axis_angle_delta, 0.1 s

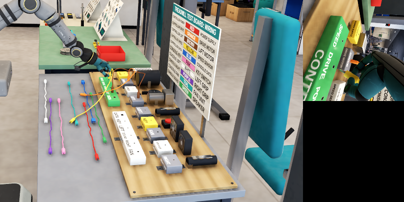R 650 89 884, 54 -49 -68, 67 75 0, 1, tips 15 30 90, 15 49 92, 5 37 53. Base. Camera 352 -1774 1542, 25 89 -38, 97 -24 7

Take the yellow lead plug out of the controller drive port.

position: 0.0 0.0 0.5; rotation: -0.50 -0.18 -0.85 0.1; gripper: 0.0; thumb: 0.3 1.9 -1.3; index: 0.5 -2.1 -1.6; middle: 0.0 0.0 0.0
base: 0.0 0.0 0.0
